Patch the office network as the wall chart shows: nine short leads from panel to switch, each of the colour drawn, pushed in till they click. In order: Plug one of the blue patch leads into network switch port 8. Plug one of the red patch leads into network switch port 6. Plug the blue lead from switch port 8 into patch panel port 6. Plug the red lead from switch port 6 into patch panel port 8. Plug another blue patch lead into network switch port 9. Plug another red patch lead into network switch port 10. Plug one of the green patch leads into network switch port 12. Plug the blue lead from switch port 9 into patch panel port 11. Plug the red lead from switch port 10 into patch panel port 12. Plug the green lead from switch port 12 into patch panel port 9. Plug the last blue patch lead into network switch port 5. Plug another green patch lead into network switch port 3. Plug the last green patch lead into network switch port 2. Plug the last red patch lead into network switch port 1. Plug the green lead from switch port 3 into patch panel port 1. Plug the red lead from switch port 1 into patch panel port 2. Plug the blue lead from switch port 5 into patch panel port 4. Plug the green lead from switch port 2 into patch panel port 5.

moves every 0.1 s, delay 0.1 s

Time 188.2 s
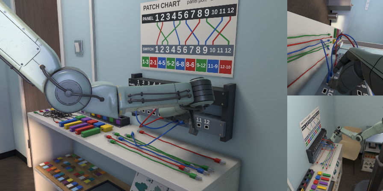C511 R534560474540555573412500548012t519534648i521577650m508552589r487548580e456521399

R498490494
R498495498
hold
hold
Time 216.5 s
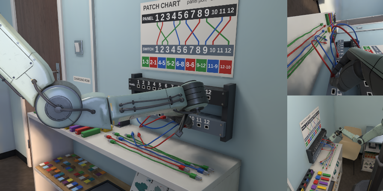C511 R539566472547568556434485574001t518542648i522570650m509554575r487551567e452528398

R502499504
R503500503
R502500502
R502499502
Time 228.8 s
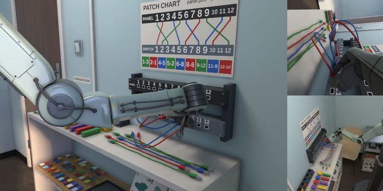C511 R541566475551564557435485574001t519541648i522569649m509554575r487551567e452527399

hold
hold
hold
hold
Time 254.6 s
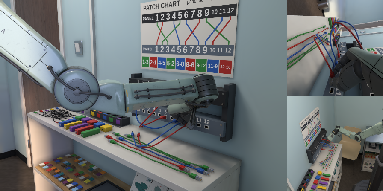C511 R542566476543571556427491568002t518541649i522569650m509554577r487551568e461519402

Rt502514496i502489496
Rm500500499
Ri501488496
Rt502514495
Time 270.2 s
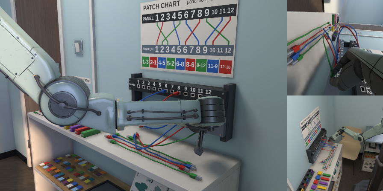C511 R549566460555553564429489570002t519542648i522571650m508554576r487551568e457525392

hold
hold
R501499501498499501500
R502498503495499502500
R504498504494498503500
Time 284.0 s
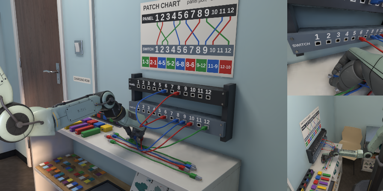C511 R492592515496586551600500508002t520541648i522571650m508554576r487552568e412543410

Rt500492500i499507499m500499506r500498505
Rt499491501i499506500m500499505r500499506
Rm500499509r500499506
Rt498495501r500499506
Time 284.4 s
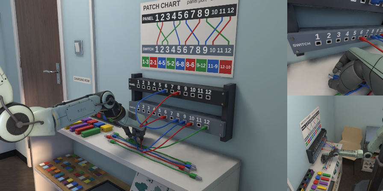C511 R492592515496586551600500508012t521534648i521578650m508552582r487550573e412543411

Rm500500506r500498505
R500501498r500499504
R500501494t498497500m500500503
R500501492
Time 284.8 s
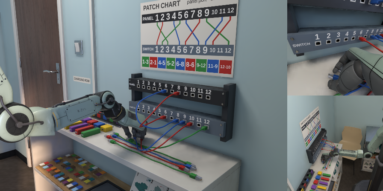C511 R492592514496586551600500508014t521532649i521578650m508552588r487549579e412543410

R501502492t497499500r500500501
R501502495t497500500
R501502497
Rt496501500
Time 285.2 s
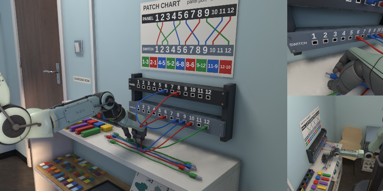C511 R492592512496586552600500508014t521532649i521578650m508552590r487549580e411543408

Rt496502500
hold
Rt498504500i500497500
Rt499506500i500495500
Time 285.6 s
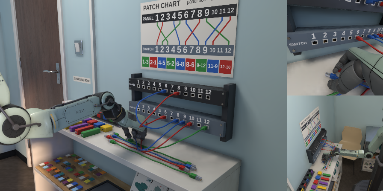C511 R492592512496586552600500508013t521533649i521577650m508552590r487549580e411544408

Ri500495500
Rt498507499i500495500
Rt498507499i500495500
Ri501495500
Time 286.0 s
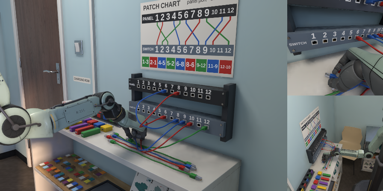C511 R492592512496586551600500508004t521539649i521571650m508552590r487549580e411544408

Rt498505500i501494500
Rt498505500
Rt498504498i500496498m500500499r500500499
Rt499509496i501492496m500500497r500500497
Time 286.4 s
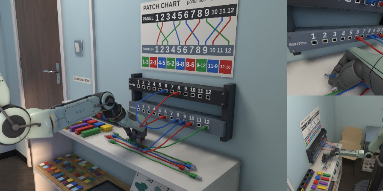C511 R492592512496586551600500508000t521541650i522568651m508552590r487549580e411544408

Rt499513495i502488495m500499496r500500496
Rm500500496
Rm500500496r500500497
Rm500500496r500500497
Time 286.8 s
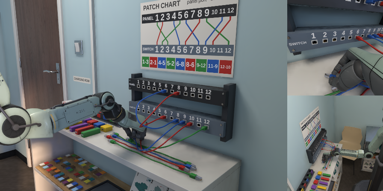C511 R492592512496586551600500508000t521541648i522567650m508552585r487549575e411544408

Rm500500496r500500497
Rm500500496r500500497
Rm500500496r500501497
R500500500
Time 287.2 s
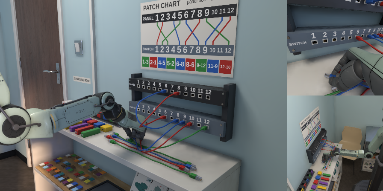C511 R492592512496586551600500508000t521541648i522566650m508552580r487549571e411544408

R500498500m500501497r500501497
R497494497500502501500t500510497i501491497r500501497
R492489494500504502500t501506499i501495499m500501498
R485487488501507503500t501505499i501496499r500501499
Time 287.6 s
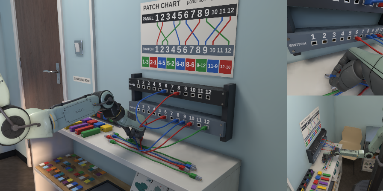C511 R490590511496586551600502505000t520541648i522567650m508553577r487551568e410544407

R476486480501511505500m500500501r500501501
R472487472502514508500t501507498i501493498m500500501
R473489465503516510500t501508497i501492497m500501500r499500500
R479492459504518511500t501510497i501491497
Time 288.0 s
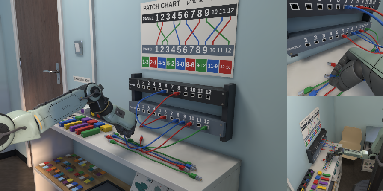C511 R479584499498584555598512485000t520542648i522567650m508553577r486551569e402547398

R488495455506518512500t502511497i502490496r500500499
R500498454507518512500t502512496i502489496m500500499
R511501454507517513500
R522503457508516513500
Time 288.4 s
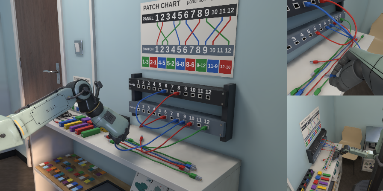C511 R478583479500577564587532462000t521542648i522567650m508554576r486551568e396549387

R529504459509515513500
R533502461509514513500t502508498i501493498
R535499462510512513500t502504499i500496499
R535494465511511513500m500500501r500500501
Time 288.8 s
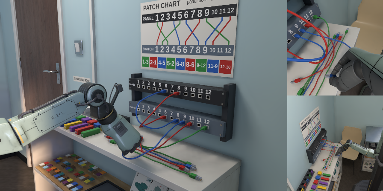C511 R492583463499566575569555452000t521542648i522568650m508554576r486551568e397548386

R533487467512510514500m500499502
R532479470513509516500r500499502
R531472476513507517500
R532467484513505517500t499505499i501494498
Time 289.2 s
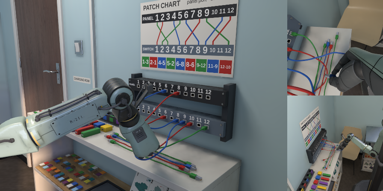C511 R504576451497552586549575456000t521542648i522568650m508553578r486551569e406548388

R534464493513503517500t499506499i501493498
R536464502512501516500t499508498i501492497r500501499
R538468510511499514500t500509498i502491497m500501499r500501498
R539472515509498513500t501510497i502490496
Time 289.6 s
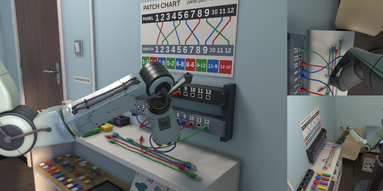C511 R521558451489530595525593474000t520542648i522567650m508553578r486551569e435539390

R539475518507498511500t501511496i502489496m500501498
R538476519507498510500t501512496i501488496
R535477518506498509500
R531478517505498507500i502488496
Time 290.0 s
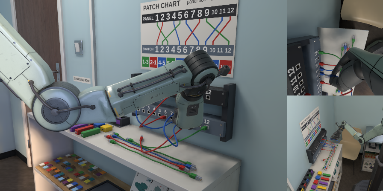C511 R537546459481516597510598485000t520542648i522567650m508554576r486551568e458524393

R523482515503499505500
R516488511502500503500
R509494507501500501500
R504498504t502511497i502489496
